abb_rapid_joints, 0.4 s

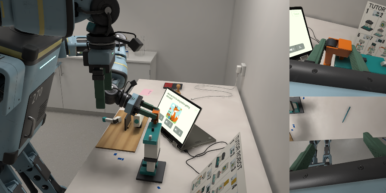R joints 3 134 30 103 132 -88 30, 409 -346 492, 0 0 -100, 0 -100 0, 110. L joints 112 23 -122 117 3 -78 -64, 550 57 244, 93 -16 -34, -17 -98 -1, 53. Torso joints 467. Base. Camera 520 -991 757, -1 92 -39, 100 2 1
T_ROB_R: MoveAbsJ [2.9,133.7,30.2,103.2,132.4,-87.7,30.3], vmax, fine, tool0;
T_ROB_R: g_MoveTo 110.0;
T_ROB_L: MoveAbsJ [111.6,22.8,-122.3,116.9,3.5,-77.9,-63.9], vmax, fine, tool0;
T_ROB_L: g_MoveTo 52.8;
Set_torso [467.3];
Set_base [0.0,0.0,0.0];

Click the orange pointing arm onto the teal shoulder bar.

T_ROB_L: MoveAbsJ [110.1,21.8,-122.5,115.6,2.5,-78.2,-63.5], vmax, fine, tool0;
T_ROB_L: g_MoveTo 43.3;
Set_base [-0.1,0.1,0.0];
